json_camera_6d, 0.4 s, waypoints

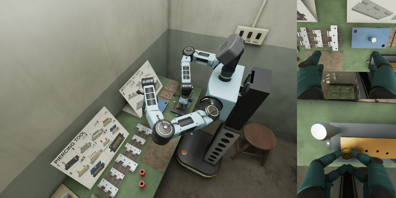R 278 64 1158, 8 65 76, 46 -70 55, 18, tips 18 -17 130, 19 17 131, -19 5 126, -19 -4 126. L 14 55 989, 8 65 75, 49 -68 54, 112, tips 19 66 131, 19 -66 131, -19 -66 131, -19 66 131. Base. Camera 1002, -8 -65 -75
{"right": {"position": [0.278, 0.064, 1.158], "rotation": [-0.884, -0.305, 0.354, 0.460, -0.698, 0.548], "gripper": 0.018, "thumb": [0.018, -0.017, 0.130], "index": [0.019, 0.017, 0.131], "middle": [-0.019, 0.005, 0.126], "ring": [-0.019, -0.004, 0.126]}, "left": {"position": [0.014, 0.055, 0.989], "rotation": [-0.867, -0.329, 0.375, 0.493, -0.681, 0.542], "gripper": 0.112, "thumb": [0.019, 0.066, 0.131], "index": [0.019, -0.066, 0.131], "middle": [-0.019, -0.066, 0.131], "ring": [-0.019, 0.066, 0.131]}, "base": [0.000, 0.000, 0.000]}

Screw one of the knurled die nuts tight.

{"right": {"position": [0.270, 0.070, 1.152], "rotation": [-0.432, -0.656, 0.619, 0.898, -0.373, 0.233], "gripper": 0.009, "thumb": [0.018, -0.018, 0.130], "index": [0.019, 0.018, 0.131], "middle": [-0.019, 0.007, 0.126], "ring": [-0.019, -0.005, 0.126]}, "left": {"position": [0.013, 0.055, 0.989], "rotation": [-0.867, -0.329, 0.375, 0.492, -0.681, 0.542], "gripper": 0.112, "thumb": [0.019, 0.066, 0.131], "index": [0.019, -0.066, 0.131], "middle": [-0.019, -0.066, 0.131], "ring": [-0.019, 0.066, 0.131]}, "base": [0.000, 0.000, 0.000]}
